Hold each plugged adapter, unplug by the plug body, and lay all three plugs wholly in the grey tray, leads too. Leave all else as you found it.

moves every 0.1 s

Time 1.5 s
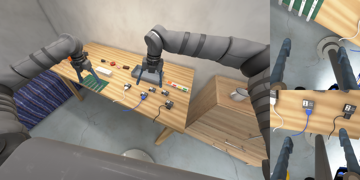C549 R520599347500600500598500483124e594535308 L421610364500600500599500483124e367562303

R500500500500500500497
R500501500500501501500 L503502502500501500500
R499502501501502503488 L509504504500502500492
R498505502502504506500 L520510510500504500500
R496508504504506511479 L533516517500507500492
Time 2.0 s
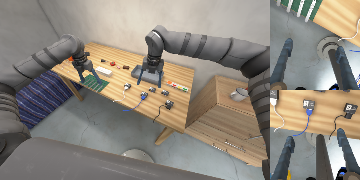C549 R520600348498600501598503481112e595536308 L424611365500600500598500481116e368563305

R494511505506508515500 L545522524500509500500
R494513506507510518489 L554525528500511500493
R493514507507512519500 L559527530500512500500
R493514507507512520488 L561528530501512500493
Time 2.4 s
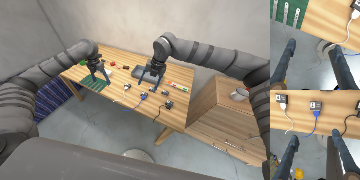C549 R518603349481598509594521472090e604547305 L439619373500600499596500471102e381569316

R492514507508512521500 L562529531501513500500e557527533
R493514507508512521489 L562529531501513500493e561527529
R493513507508513521500 L562529531501513500500
R493513508508513521489 L562529531501512500494
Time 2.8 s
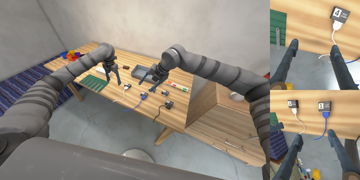C549 R515608352462590521582543463068e612561298 L459628383500600499590500457088e400577327

R493513507508512521500 L560528530501512500500
R493513507508512521488 L557527529501511500500
R494513507508512521500 L547522524502510500500
R494513507508512521491 L535517518502507499500
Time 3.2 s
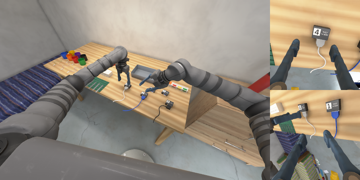C549 R513612354447577534564564457046e618575289 L477637392500600498584499446082e421582332

R494513507508512520500 L521510511502505500500
R494512506507511518496 L510505506501502500497
R496509505506509515500 L504502503501501500500
R497506504505507512500
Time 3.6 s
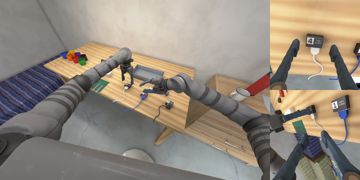C549 R511616356437562547544578456033e620588280 L483639395499600499582500443082e428582333

hold
hold
hold
R500501500
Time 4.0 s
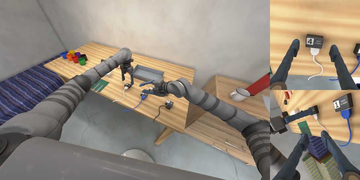C549 R511617357435557551538582457033e621593276 L483639395500600500582500443082e427583333

hold
hold
hold
hold
L500507501500499500500
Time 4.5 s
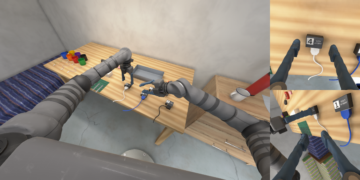C549 R511617357435557551538582457033e621593276 L483639395500600500582500443079e427583333

L500515501500498500500
L500526502500497500500
L499532502
L499530501501498500500
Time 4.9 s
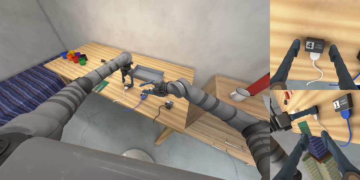C549 R511617357435557551538582457033e621593276 L483647396500600499584500445079e429585332

L499523500
L500514500
hold
hold
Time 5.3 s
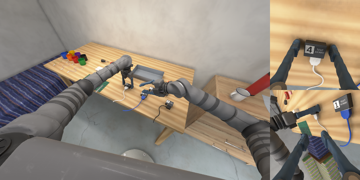C549 R511617357435557551538582457033e621593276 L482652396500600500584500446079e429588331

L500500500500500500460
L500500500500500500460
L500500500500500500460
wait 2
L500500500500500500460
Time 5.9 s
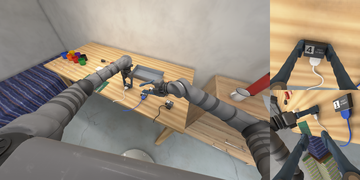C549 R511617357435557551538582457033e621593276 L483652396500600500584500446054e429588331

L500500500500500500490
L500500500500500500490
L500499500500500500490
L501494499
L502486498499500499500
L507472495497501497500
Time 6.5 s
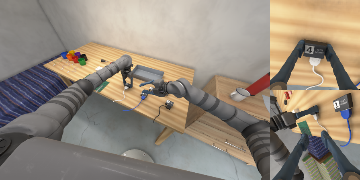C549 R511617357435557551538582457033e621593276 L483650395500600500584500446054e429588331

L512462490494501494500
L522460482490503490500
L529465474486504487500
L535472469484505485500
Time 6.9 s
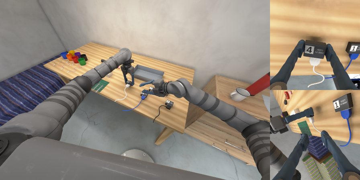C549 R511617357435557551538582457033e621593276 L488639391509599492582488444054e428583333

L538475467483505484500
L539477467482505483500
L539478467482505483500
L537479468483505484500
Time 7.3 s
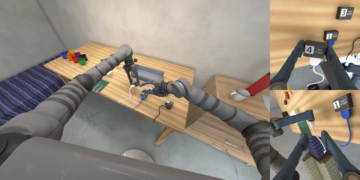C549 R511617357435557551538582457033e621593276 L500631380525593473575464444054e431582334

L533481471485504485500e513504500
L526484478488503488500
L518489484491502491500
L510494491
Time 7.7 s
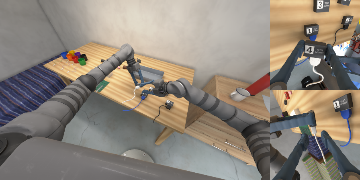C549 R511617357435557551538582457033e621593276 L510626372536584459566446448054e435583334

hold
hold
hold
hold
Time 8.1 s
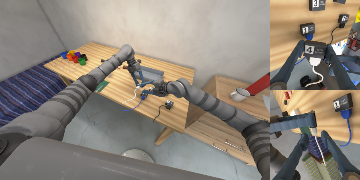C549 R511617357435557551538582457033e621593276 L511625371538582457565443449054e435583334

R495504504
R490508508
R482514514e481514510
R478518517e476516512
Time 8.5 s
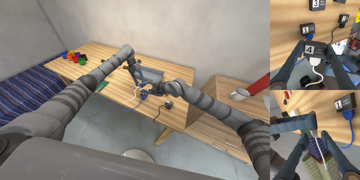C549 R508619360435557551538582457033e618594278 L511625371538582457565443449054e435583334

R480517515e478514511
R484513512e484509508
hold
hold
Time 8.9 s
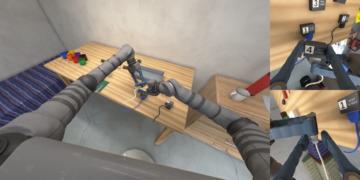C549 R503624363435557551538582457033e612598281 L511625371538582457565443449054e435583334

R499501501
R500501500500500500467
hold
R500500500
hold
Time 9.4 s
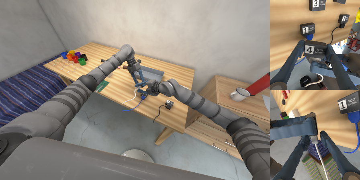C549 R503624363435557551538582457018e612598281 L511625371538582457565443449054e435583334

hold
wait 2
R498499498
R497499496
R494499493
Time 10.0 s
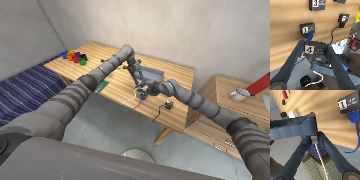C549 R502624363436557551538582457014e612598281 L511625371538582457565443449054e435583334

R491499490
R488498486 L501500501500500500500
R486498484 L501500502
R486497484500499501500
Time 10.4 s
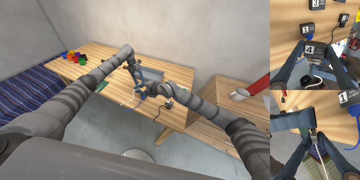C549 R499623360435557551538582457014e611599281 L511625371537582456565443449054e435583334

R492499491
hold
R498500497
hold
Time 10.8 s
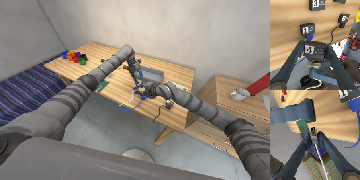C549 R498623358435556551537582457014e610600281 L511625371538582457565443449054e436583334

hold
hold
R505498504499502500500 L497502502501500501500
R513497508498505501500 L493505506503499503500
R528493516495510502500 L486510512506498506500
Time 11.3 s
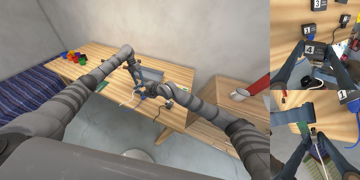C549 R500622359436557552536582455014e610600281 L510626372536583458566445448054e435583334

R541491523493514503500 L479514518510497509500
R553488530491518503500 L472519524513496513500
R563486537491522502500 L465523528515496515500
R567486539490524502500 L463524530516497516500
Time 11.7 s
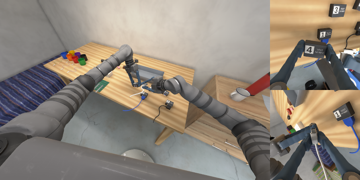C549 R516619368445560558523578441014e615596279 L501632379526592471574462445054e432583334

R564486537490524503500 L463524531516496516500
R560487539490524503500 L464524532516496516500
R553490540490524504500 L463525532516495516500
R544494541490524504500 L466527530516495515500
